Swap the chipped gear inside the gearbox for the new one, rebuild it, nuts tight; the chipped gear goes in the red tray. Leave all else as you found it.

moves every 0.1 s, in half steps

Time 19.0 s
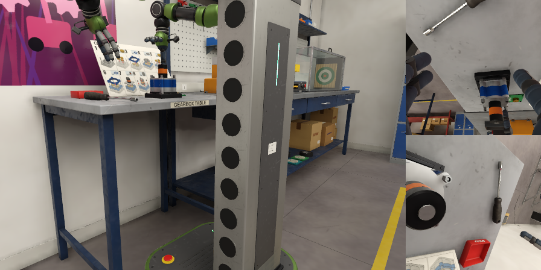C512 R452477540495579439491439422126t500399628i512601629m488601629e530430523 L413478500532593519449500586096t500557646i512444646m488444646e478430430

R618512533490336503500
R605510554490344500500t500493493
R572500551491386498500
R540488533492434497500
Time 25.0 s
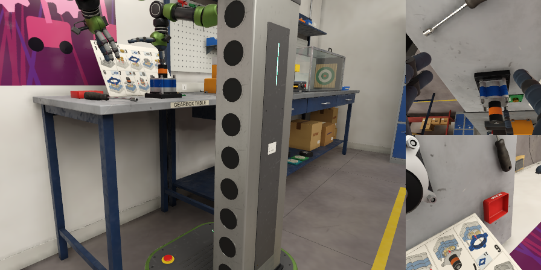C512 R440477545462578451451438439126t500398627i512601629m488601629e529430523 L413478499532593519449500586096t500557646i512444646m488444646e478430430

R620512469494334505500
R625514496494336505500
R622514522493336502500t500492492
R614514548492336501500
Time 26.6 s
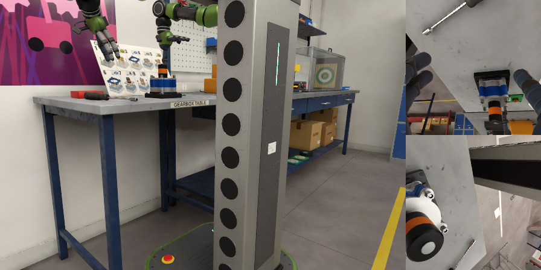C512 R468475545539576448545435439126t500397627i512601629m488601629e531430523 L413478500532593519449500586096t500557646i512444646m488444646e478430430

R393498465500654500500
R387498489500658500500
R385498515500660500500
R393500541500660500500
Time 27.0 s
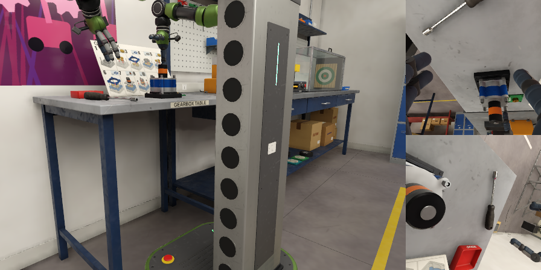C512 R449475541486577437482436426126t500397627i512601629m488601629e530430523 L413478500532593519449500586096t500557646i512444646m488444646e478430430

R403500564502660501500
R421500583502660501500
R442498601502662501500
R466500613500662500500
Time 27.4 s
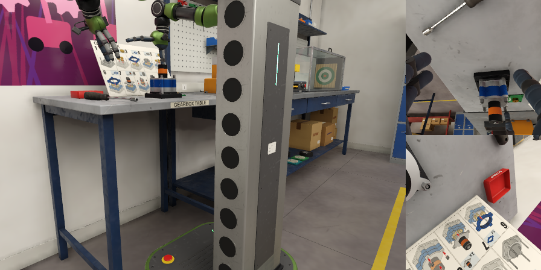C512 R434475554442577472431436467126t500397627i512601629m488601629e530430523 L413478500532593519449500586096t500557646i512444646m488444646e478430430

R492500618500662500500
R517500615500660500500
R542498609503660500500
R566498597503660500500
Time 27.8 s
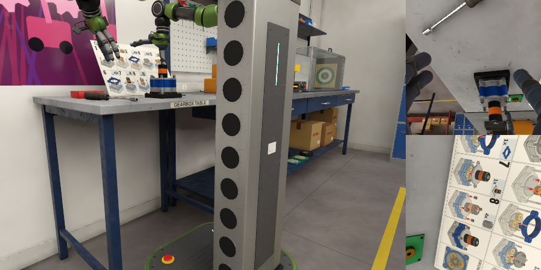C512 R434475574442577527431436534126t500397627i512601629m488601629e529430524 L413478500532593519449500586096t500557646i512444646m488444646e478430430

R586498582501660498500
R603500560500660500500
R614500535500660500500
R619498509501660498500
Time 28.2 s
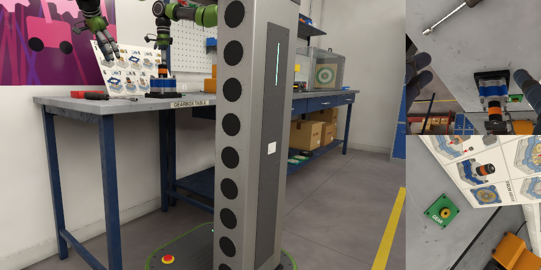C512 R450475587486577562483436575126t500397627i512601629m488601629e530430524 L413478500532593519449500586096t500557646i512444646m488444646e478430430

R619498484501660498500
R612498457501660498500
R600498433501662498500
R585500414498662499500
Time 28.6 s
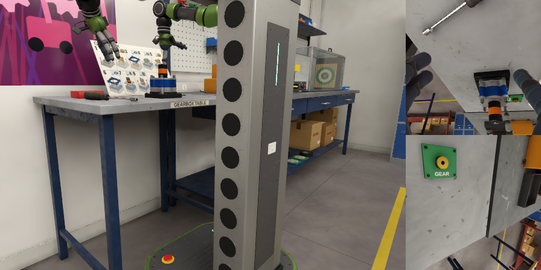C512 R469475582540577550548436560126t500397627i512601629m488601629e531430523 L413478500532593519449500586096t500557646i512444646m488444646e478430430

R564500398498662499500
R539500388498660499500
R514500387500652497500
R501512417500610500500
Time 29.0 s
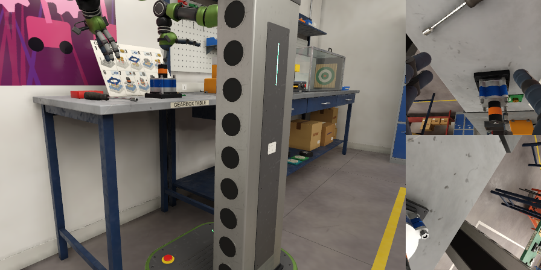C512 R478475564564577500577436501126t500397627i512601629m488601629e531430523 L413478500532593519449500586096t500557646i512444646m488444646e478430430

R497522458500554500500
R504522518500474500500
R504516566498408499500
R494514599500364497500
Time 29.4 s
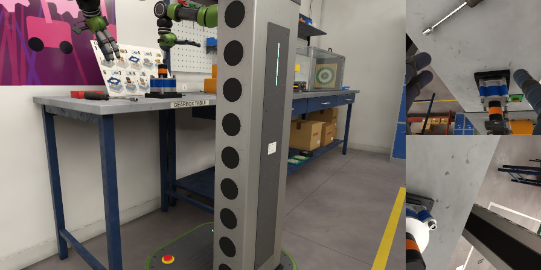C512 R478477562562578496578438495126t500398628i512601629m488601629e532430522 L413478500532593519449500586096t500557646i512444646m488444646e478429430

R471512609499344494500
R446512605501338493500t500498498
R427510590503338492500
R409510571505338494500
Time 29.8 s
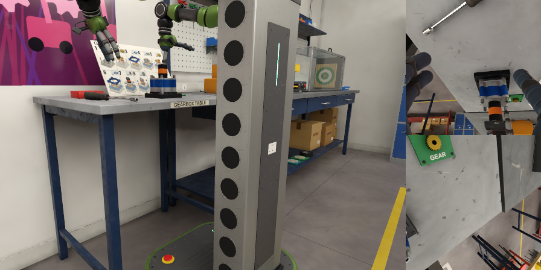C512 R470477581542579545556439556126t500398628i512601629m488601629e531430523 L413478500532593519449500586096t500557646i512444646m488444646e478430430

R396510546508338493500
R386512520506336495500t500498498
R384510493508336496500
R389510467508336499500
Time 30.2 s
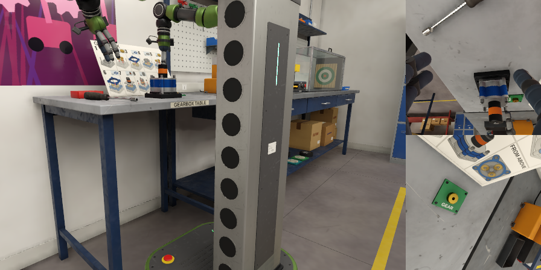C512 R451477587491579561491439579126t500398627i512601629m488601629e529430524 L413478500532593519449500586096t500557646i512444646m488444646e478430430

R400510443510338500500
R414510421509336502500
R435512404508336503500
R459512390506336505500t500497497
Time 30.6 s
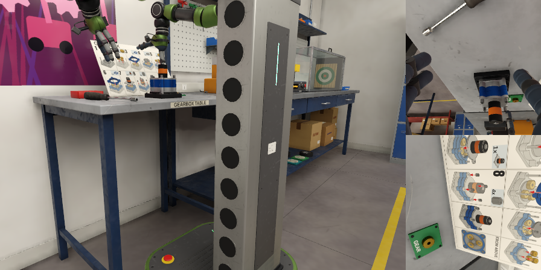C512 R434476576446578531434438542126t500398627i512601629m488601629e528430525 L413478500532593519449500586096t500557646i512444646m488444646e478430430

R485512382506336505500
R511512382505336506500
R535512386502336507500
R560512397499336507500t500495496
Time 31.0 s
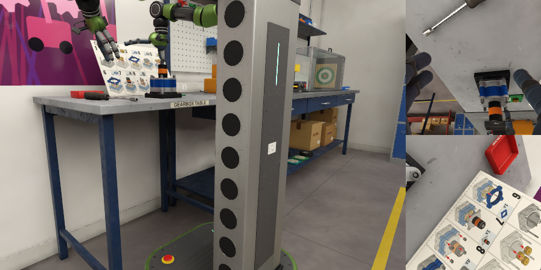C512 R432476556442578478426438475126t500399628i512601629m488601629e528430524 L413478500532593519449500586096t500557646i512444646m488444646e478430430

R584512411498334509500
R604512431497334508500t500495495
R616512455495334506500
R622512480494336505500
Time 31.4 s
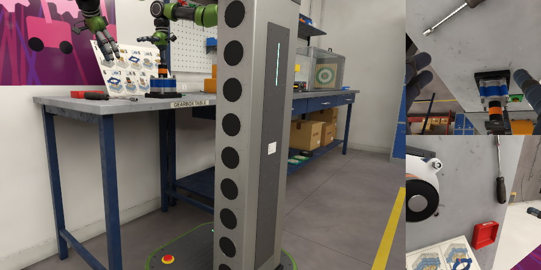C512 R447476541481578441474438426126t500399629i512601629m488601629e530430523 L413478500532593519449500586096t500557646i512444646m488444646e478430430

R623512507492336504500t500493493
R620512532492336501500
R605510554492344501500t500492492
R573498549491386498500t500492492
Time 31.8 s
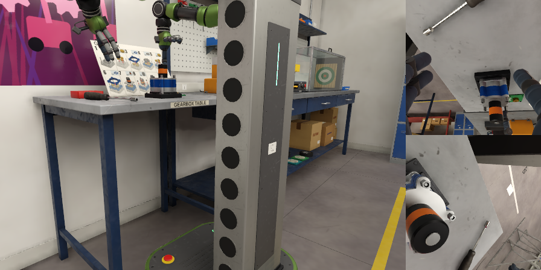C512 R467476544534579448541438433126t500399628i512601629m488601629e532430522 L413478500532593519449500586096t500557646i512444646m488444646e478430430

R541488535491434498500t500491492
R518486516
Rt500493493
Rt500503502
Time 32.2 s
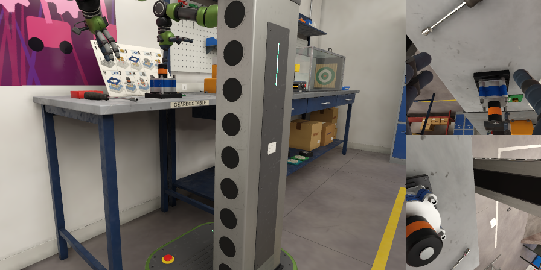C512 R472475549548577457558436449126t500391621i512601629m488601629e531430523 L413478500532593519449500586096t500557646i512444646m488444646e478430430

Rt500506505
Rt500505504
hold
R492500494500514500500t500497498
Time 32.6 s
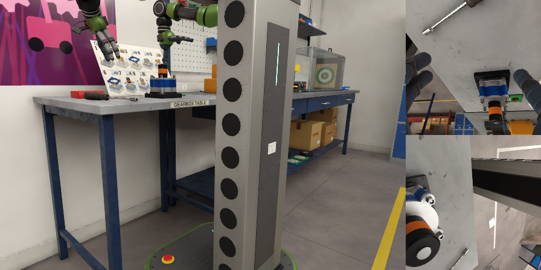C512 R472475549548576457558436450126t500400629i512601629m488601629e531430523 L413478500532593519449500586096t500557646i512444646m488444646e478430430

R476498482501538498500
R464498472501560498500
R454498464501574498500
R441498465500592500500
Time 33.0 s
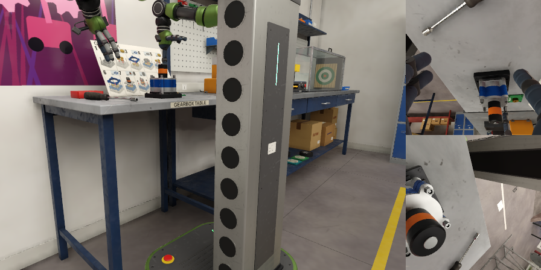C512 R467475545536576446542435436126t500397627i512601629m488601629e530430523 L413478500532593519449500586096t500557646i512444646m488444646e478430430

R420498469500616500500
R401500481500640500500
R389500503500654500500
R390500528502660501500
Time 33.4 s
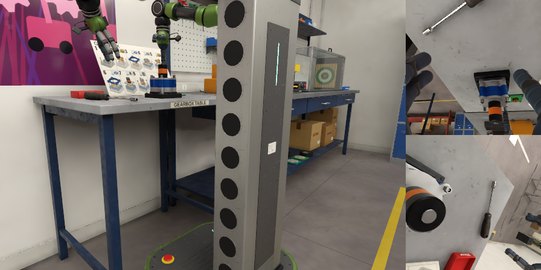C512 R452475541493576436490436424126t500397627i512601629m488601629e530430523 L413478500532593519449500586096t500557646i512444646m488444646e478430430

R398500553502660501500
R412500574502660501500
R430500593500660500500
R452500607500660500500
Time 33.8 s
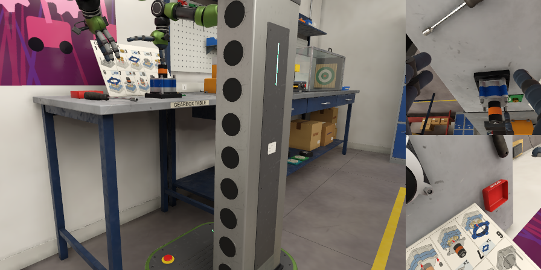C512 R435475552446577466434436460126t500397627i512601629m488601629e530430523 L413478500532593519449500586096t500557646i512444646m488444646e478430430

R477498614502660501500
R503498616502660501500
R531498613502660501500
R558500605500662500500
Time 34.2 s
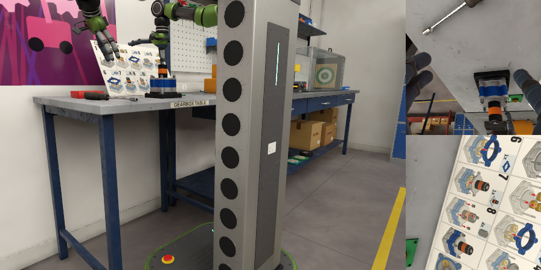C512 R433475572440577521428436526126t500397627i512601629m488601629e529430524 L413478500532593519449500586096t500557646i512444646m488444646e478430430

R579500591501662498500
R596498572501662498500
R607498548501660498500
R617498522501660498500
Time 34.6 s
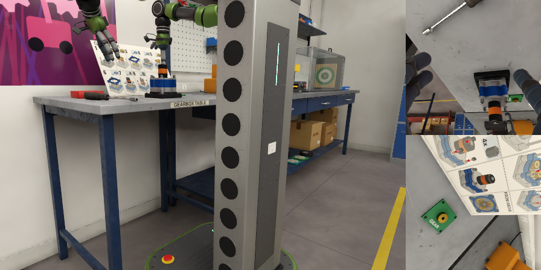C512 R447475586479577560475436573126t500397627i512601629m488601629e529430524 L413478500532593519449500586096t500557646i512444646m488444646e478430430

R619498496501660498500
R616498471501660498500
R606498445501660498500
R593498423501660498500
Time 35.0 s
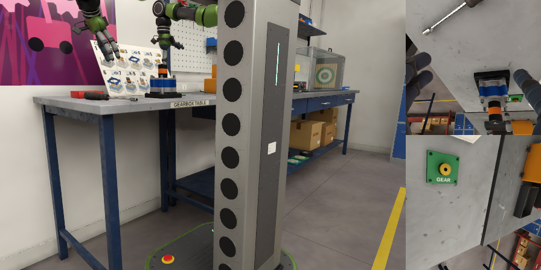C512 R467475584535577554541436565126t500397627i512601629m488601629e530430523 L413478500532593519449500586096t500557646i512444646m488444646e478430430

R574500405500660500500
R552500391500660500500
R527500384500660500500
R507506399500634500500
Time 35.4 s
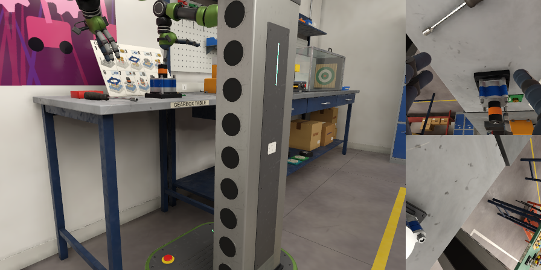C512 R478475566564577507576436509126t500397627i512601629m488601629e531430523 L413478500532593519449500586096t500557646i512444646m488444646e478430430

R497518435498588499500
R500524490498514499500
R504518544498440499500
R501514587500382497500
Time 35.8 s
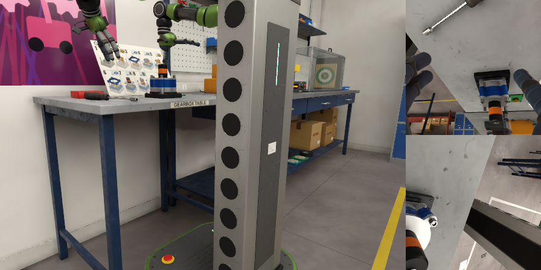C512 R477476561562578491577437489126t500398628i512601629m488601629e531430523 L413478500532593519449500586096t500557646i512444646m488444646e478429430

R483514606501352496500
R459512608501340493500t500498498
R437512598503338492500
R416512582503338492500t500498497
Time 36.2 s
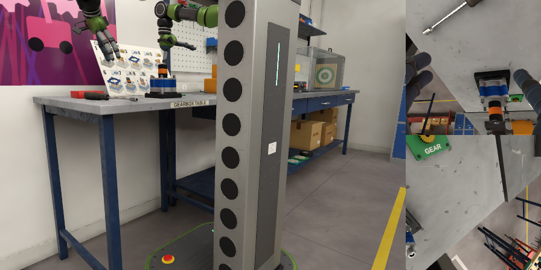C512 R472477578547579540561439550126t500398628i512601629m488601629e531430523 L413478500532593519449500586096t500557646i512444646m488444646e478430430

R401512560505338494500
R389510535508338493500t500497497
R386510510509338495500
R385510485510338497500t500495495
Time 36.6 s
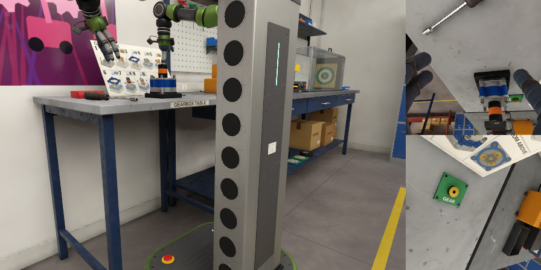C512 R454476587498579562500438579126t500399628i512601629m488601629e530430524 L413478500532593519449500586096t500557646i512444646m488444646e478430430

R393512458508338499500
R406512432509338502500t500495495
R422512414508338503500
R443512397506336505500
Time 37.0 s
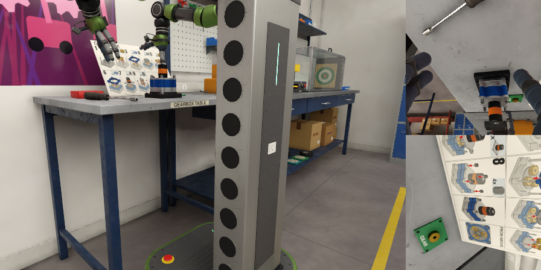C512 R436476578450579537439438550126t500399628i512601629m488601629e528430525 L413478500532593519449500586096t500557646i512444646m488444646e478430430

R469512387506336505500t500494494
R495512382505336506500t500494494
R522512383504336508500
R547512390501336508500t500493493
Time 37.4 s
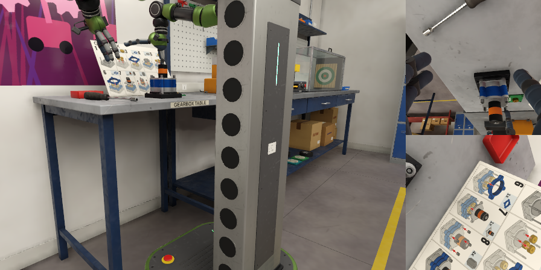C512 R432476558440579485423438483126t500399628i512601629m488601629e528430524 L413478500532593519449500586096t500557646i512444646m488444646e478430430

R570512403498336509500
R593512420497334508500
R608510442494334508500t500492492
R620512466494334508500
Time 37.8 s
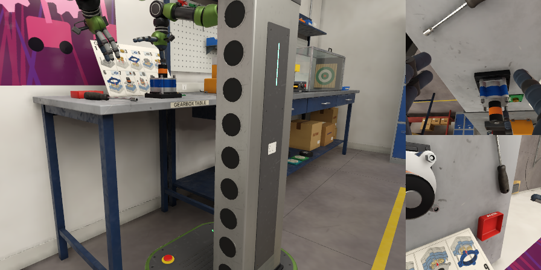C512 R444476542475579444465438430126t500399628i512601629m488601629e529430523 L413478500532593519449500586096t500557646i512444646m488444646e478430430

R622512493492336507500
R622512519492336504500t500491491
R614512545492336501500
R588504553491362498500
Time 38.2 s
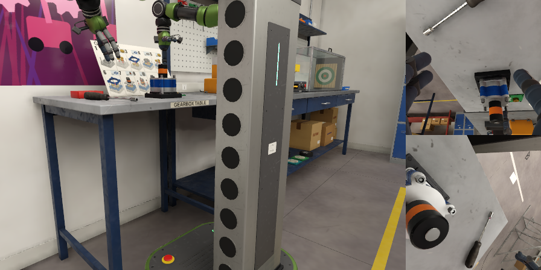C512 R465476542528579445533438429126t500397627i512601629m488601629e532430522 L413478500532593519449500586096t500557646i512444646m488444646e478430430

R554492544491410498500t500492492
R522486527492456497500
R505486514t500495494
Rt500503503
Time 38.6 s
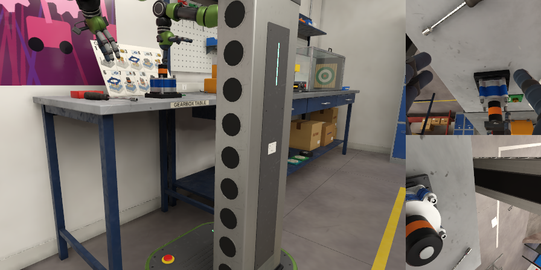C512 R472475549548577457557436448126t500390620i512601629m488601629e531430523 L413478500532593519449500586096t500557646i512444646m488444646e478430430

Rt500506506
Rt500506506
hold
R499500494500506500500
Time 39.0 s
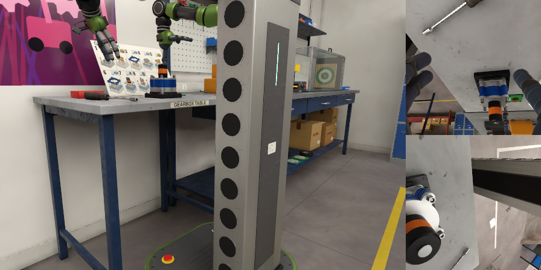C512 R472474548548576457557436449126t500396626i512601629m488601629e531430523 L413478500532593519449500586096t500557646i512444646m488444646e478430430

R480500480500540500500t500501501
R455500463500580500500
R432500454500614500500
R415498462500628500500
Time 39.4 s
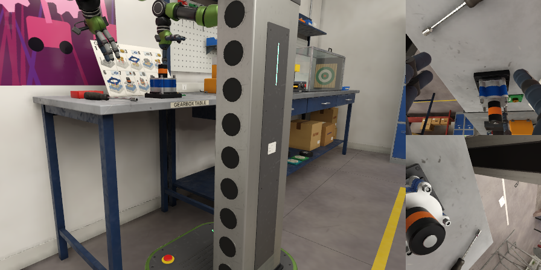C512 R466474544531576444537435433126t500397627i512601629m488601629e531430523 L413478500532593519449500586096t500557646i512444646m488444646e478430430

R409498477500632500500
R404500496500634500500
R405502515502634501500
R412504528502626501500
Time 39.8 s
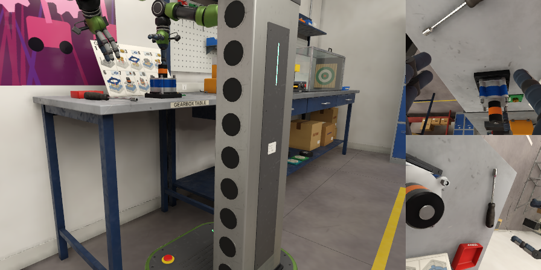C512 R449475541485577437481436426126t500397627i512601629m488601629e530430523 L413478500532593519449500586096t500557646i512444646m488444646e478430430

R440512529500592503500
R473520515499544502500
R517520491499478502500
R554518473500424500500
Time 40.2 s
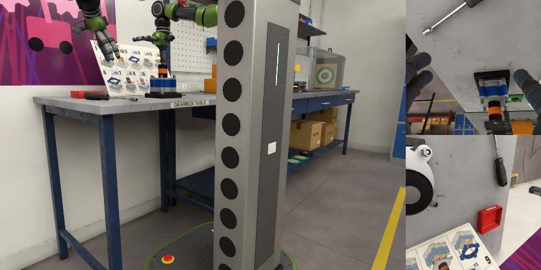C512 R442476545465577447457437436126t500397627i512601629m488601629e530430523 L413478500532593519449500586096t500557646i512444646m488444646e478429430

R582516470497386500500
R598514482494370501500
R604512497492364501500
R602510516490364500500
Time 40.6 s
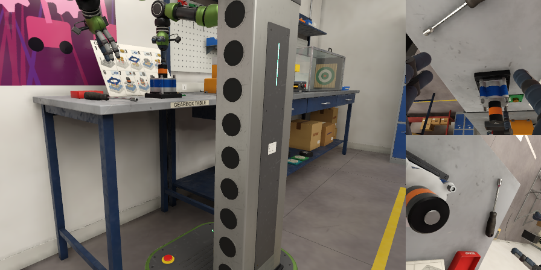C512 R456477541504579439504439421126t500397627i512601629m488601629e531430523 L413478500532593519449500586096t500557646i512444646m488444646e478430430

R598510533490364500500
R588510546491370498500
R563496539492404497500
R536484523
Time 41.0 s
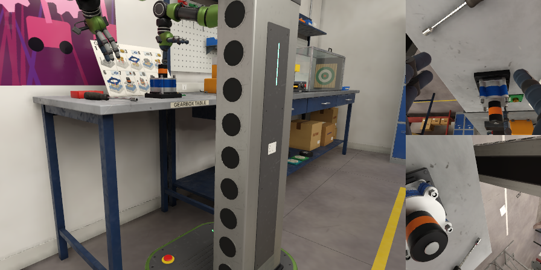C512 R470477547542579455554439442126t500396626i512601629m488601629e532430522 L413478500532593519449500586096t500557646i512444646m488444646e478430430

R515482509t500501500
hold
hold
hold
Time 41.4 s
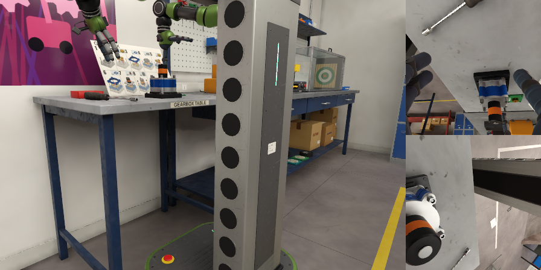C512 R472475549548577458557436449126t500400629i512601629m488601629e531430523 L413478500532593519449500586096t500557646i512444646m488444646e478430430

hold
hold
R473496476500548500500
R442492460499596502500
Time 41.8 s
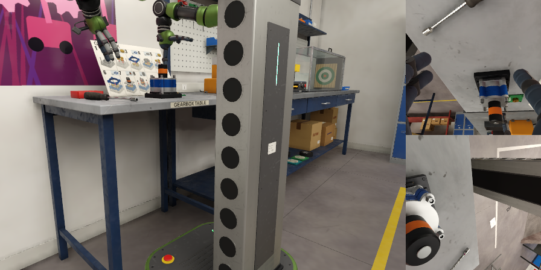C512 R472474548546577455555436447126t500401629i512601629m488601629e531430523 L413478500532593519449500586096t500557646i512444646m488444646e478430430

R410492456500636500500
R392492469500650500500
R379492490500654500500
R373490513499656502500
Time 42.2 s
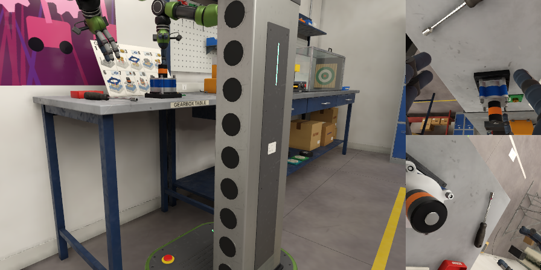C512 R454473541502577436501436423126t500401629i512601629m488601629e530430523 L413478500532593519449500586096t500557646i512444646m488444646e478430430

R372490535499656502500
R377492554499656502500
R388496570500656500500
R403496582500656500500
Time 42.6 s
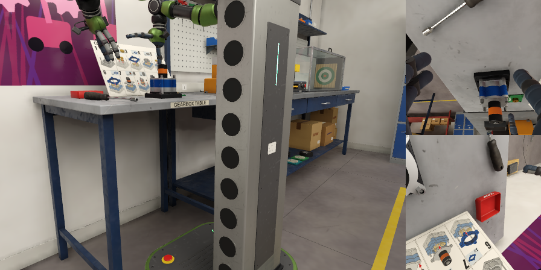C512 R433472549452576457442435450126t500401629i512601629m488601629e526429525 L413478500532593519449500586096t500557646i512444646m488444646e478430430

R425496586500656500500
R450498588500656500500
R478498584500656500500
R505500575501656498500
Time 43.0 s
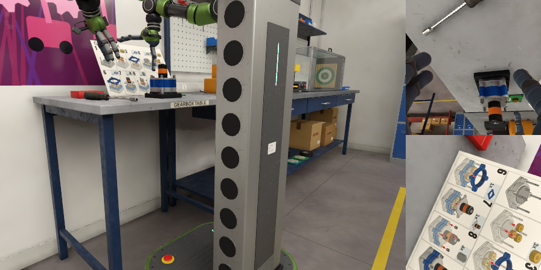C512 R422472564437577509424436512126t500401629i512601629m488601629e522428526 L413478500532593519449500586096t500557646i512444646m488444646e478430430

R534502564501656498500
R560500549503656500500
R585502533502656501500
R602504516500656500500
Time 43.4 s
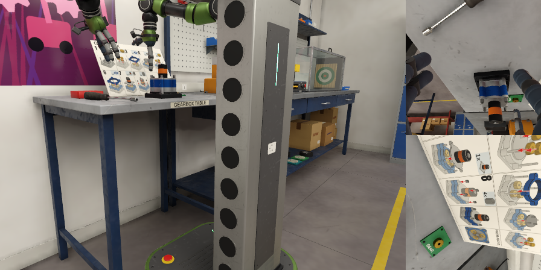C512 R429472575467577555460436566126t500401629i512601629m488601629e521428525 L413478500532593519449500586096t500557646i512444646m488444646e478430430

R612504496500656500500
R617506477500656500500
R616506458501656498500
R608506442500656497500
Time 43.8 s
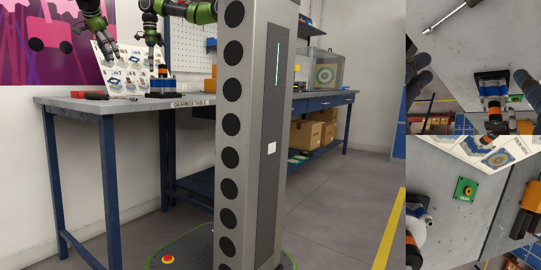C512 R449473573520577561525436573126t500401629i512601629m488601629e523429524 L413478500532593519449500586096t500557646i512444646m488444646e478430430

R596508425498656499500
R579508412498656499500
R560510397500656500500
R537510394500648500500
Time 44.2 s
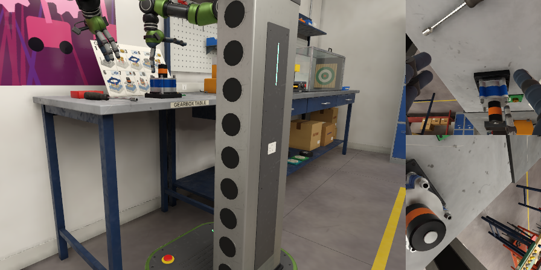C512 R463475559560577523572436528126t500401629i512601629m488601629e524429523 L413478500532593519449500586096t500557646i512444646m488444646e478430430

R517518419498608499500
R505526461498552499500
R500524520498474499500
R491514567500408500500t500496497
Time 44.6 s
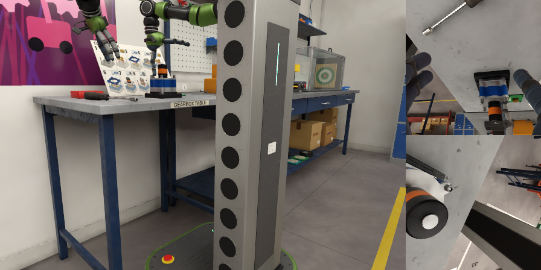C512 R466478550564576497576436497126t500402630i512601629m488601629e525429523 L413478500532593519449500586096t500557646i512444646m488444646e478430430

R474506596500364500500t500494495
R450502603500344503500t500493495
R425500594500338503500t500493494
R407498575500338503500t500493494
